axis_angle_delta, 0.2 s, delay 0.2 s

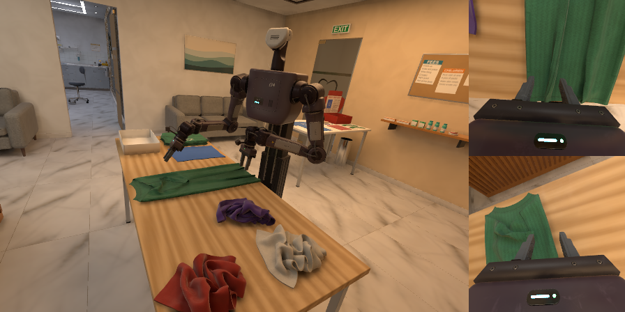R 504 -355 908, 57 -15 -81, -48 -86 -17, 50. L 192 -34 895, 13 -5 -99, -36 -93 0, 50. Base. Camera 1177 670 1423, -73 -58 -36, -65 75 11

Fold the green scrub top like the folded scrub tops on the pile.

right position: 1.0 4.0 0.0; rotation: 0.01 -0.16 0.99 3.1
left position: 0.0 0.1 0.0
base: 0.8 -0.8 -3.0
